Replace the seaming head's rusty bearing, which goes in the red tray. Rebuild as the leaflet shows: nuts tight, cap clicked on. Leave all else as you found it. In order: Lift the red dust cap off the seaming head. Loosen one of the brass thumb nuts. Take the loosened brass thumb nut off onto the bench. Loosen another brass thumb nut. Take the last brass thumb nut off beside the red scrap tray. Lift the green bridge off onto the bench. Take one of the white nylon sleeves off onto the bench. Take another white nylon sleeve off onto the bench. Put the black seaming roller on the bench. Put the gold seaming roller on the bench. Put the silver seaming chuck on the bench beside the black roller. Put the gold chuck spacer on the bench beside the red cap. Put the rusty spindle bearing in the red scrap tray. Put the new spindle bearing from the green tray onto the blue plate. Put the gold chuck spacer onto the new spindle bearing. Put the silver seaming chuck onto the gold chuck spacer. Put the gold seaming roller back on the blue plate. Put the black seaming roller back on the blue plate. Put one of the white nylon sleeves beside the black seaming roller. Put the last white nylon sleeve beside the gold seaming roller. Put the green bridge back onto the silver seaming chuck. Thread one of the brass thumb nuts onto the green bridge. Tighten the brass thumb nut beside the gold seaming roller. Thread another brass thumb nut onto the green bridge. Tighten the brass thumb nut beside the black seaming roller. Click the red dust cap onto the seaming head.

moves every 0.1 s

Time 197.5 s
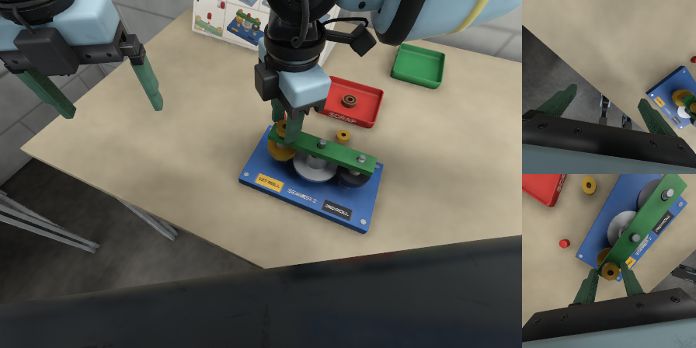C560 R514580315500600500545500411040e590521303 L454564311501600500599499512110e388520270

R500500500500447500500
R500500500499445500500e501505501
R500500500499444500500
R500500500500445500500
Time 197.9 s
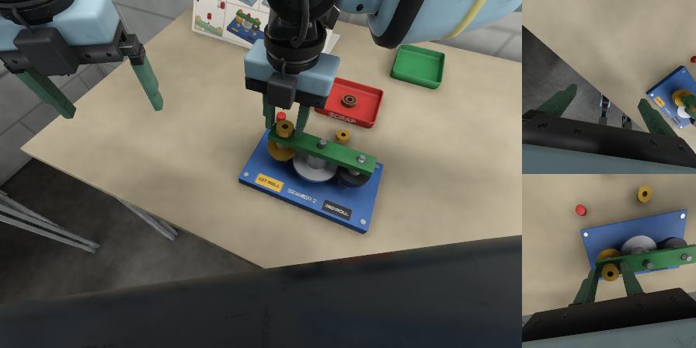C560 R514580315500600500596500473040e590524304 L454564311501600500599499512110e388520270

R500500500500445500500
R500500499500445500500
R500500500500445500500e499505501
R500501500499445500500
